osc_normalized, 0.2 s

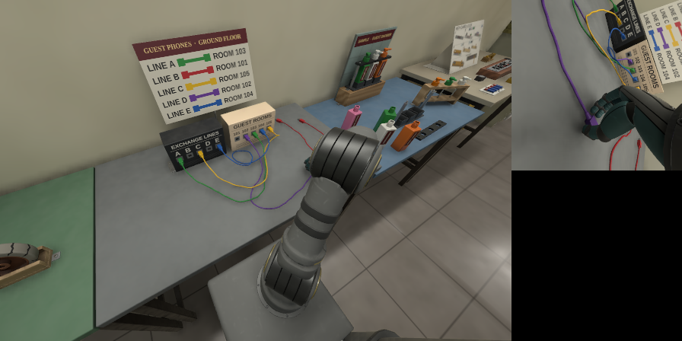R 322 -331 14, 16 -25 -96, 83 55 0, 24, tips 13 21 104, 18 57 105, 4 58 105. Base. Camera 7 120 580, 57 -32 -75, -49 -87 0

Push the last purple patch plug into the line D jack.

[0.000, 0.000, 0.000, 0.000, 0.000, 0.000, 0.50, -0.001, 0.021, -0.001, -0.001, -0.020, -0.001, 0.000, -0.021, 0.000, 0.000, 0.000, 0.000]
